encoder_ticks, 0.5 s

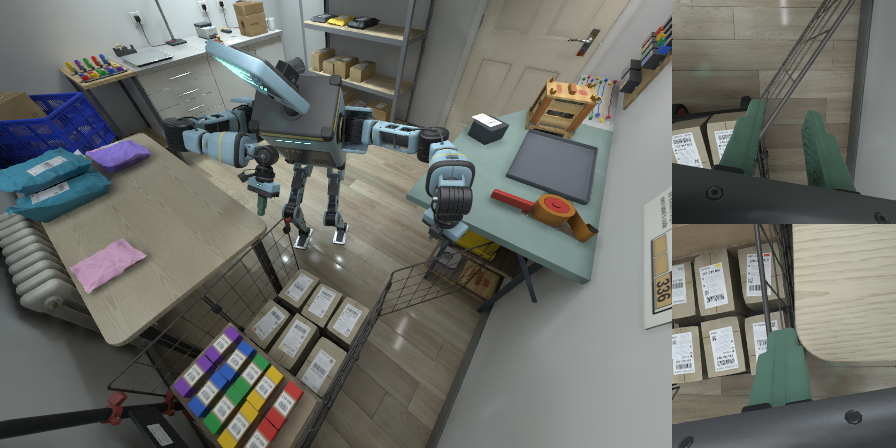R joints 145 18 -99 116 74 -91 117, 513 -45 840, 52 -11 -84, -30 -95 -5, 0. L joints 153 60 -111 63 -88 106 -41, 542 579 876, -17 14 -98, 64 77 0, 30. Torso joints 231. Base. Camera 1036 365 1490, -62 -15 -77, -21 98 -2
3703,2251,922,3371,2884,1016,3374,0,3784,2731,784,2760,1052,3257,1587,30,231,0,0,2048

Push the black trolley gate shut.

3702,2253,921,3369,2883,1019,3371,0,3782,2726,784,2756,1053,3257,1587,30,231,-95,54,2000
